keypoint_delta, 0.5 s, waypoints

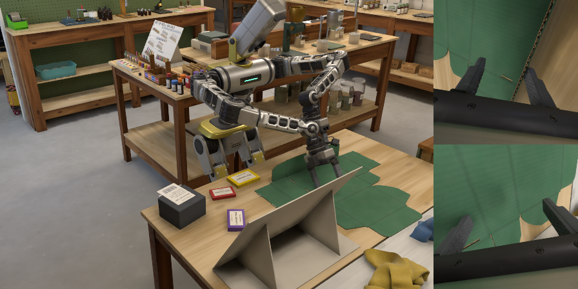R 400 795 1234, 32 82 -46, 48 -57 -67, 108. L 406 754 1424, 24 91 -34, -53 42 74, 61. Base. Camera 842, 0 46 89, 100 1 0

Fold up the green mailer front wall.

R500512500499502502503496497 L526530462504498497499500504 B500500500
